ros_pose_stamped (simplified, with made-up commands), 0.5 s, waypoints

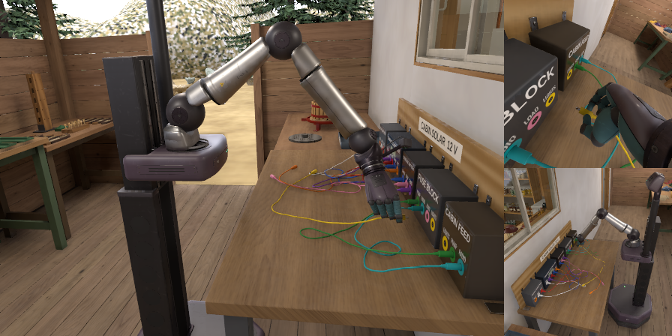R 658 -124 863, 34 0 -94, 0 -100 0, 2, tips 18 34 106, 18 57 109, 7 45 63, -10 43 56, -22 42 51. Base. Camera 429 -1015 1309, -16 93 -32, 99 15 -5
pose: {position: {x: 0.6585, y: -0.1243, z: 0.8632}, orientation: {x: -0.985, y: 0.002, z: -0.171, w: 0.001}}
gripper: {position: 0.0018}
thumb: {thumb_x: 0.0180, thumb_y: 0.0342, thumb_z: 0.1065}
index: {index_x: 0.0183, index_y: 0.0568, index_z: 0.1085}
middle: {middle_x: 0.0066, middle_y: 0.0452, middle_z: 0.0626}
ring: {ring_x: -0.0101, ring_y: 0.0427, ring_z: 0.0557}
little: {little_x: -0.0219, little_y: 0.0417, little_z: 0.0508}
base: {forward: 0.0000, left: 0.0000, turn_left: 0.000}

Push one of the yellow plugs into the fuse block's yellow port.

pose: {position: {x: 0.7140, y: -0.1266, z: 0.8474}, orientation: {x: -0.987, y: -0.015, z: -0.162, w: 0.002}}
gripper: {position: 0.0000}
thumb: {thumb_x: 0.0198, thumb_y: 0.0501, thumb_z: 0.0975}
index: {index_x: 0.0223, index_y: 0.0419, index_z: 0.0986}
middle: {middle_x: 0.0066, middle_y: 0.0453, middle_z: 0.0626}
ring: {ring_x: -0.0106, ring_y: 0.0422, ring_z: 0.0562}
little: {little_x: -0.0215, little_y: 0.0417, little_z: 0.0507}
